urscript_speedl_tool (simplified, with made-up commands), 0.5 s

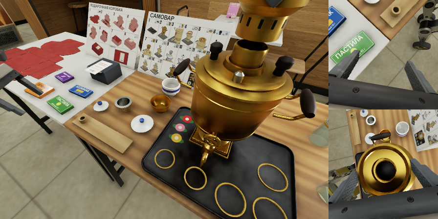R 179 31 293, -43 87 25, 50 0 87, 103. L -469 338 366, 49 87 0, 1 -1 -100, 92. Base. Head 0 46. Camera 440, 0 72 69, 100 0 0

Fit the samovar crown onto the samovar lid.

right: speedl(in_tool([-0.026, -0.004, 0.040, 0.03, 0.01, 0.00]), a=5)
right: rq_move(50)
left: speedl(in_tool([0.000, 0.000, 0.000, 0.00, 0.00, 0.00]), a=5)
left: rq_move(42)
set_base([0.000, 0.000, 0.000])
set_head([0.00, 0.00])
